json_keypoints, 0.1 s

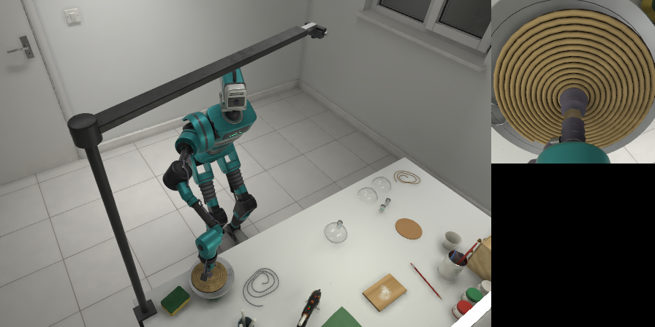R 598 -417 61, 12 -6 -99, -40 -92 0, 0. Camera 1268 -740 1334, -60 42 -68, 55 84 3
{"arm": {"points": [583.4, -409.8, 180.2, 602.3, -407.5, 61.3, 594.3, -425.8, 61.3]}}

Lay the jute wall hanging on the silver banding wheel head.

{"arm": {"points": [583.2, -409.4, 178.3, 602.5, -407.2, 59.5, 594.5, -425.6, 59.5]}}
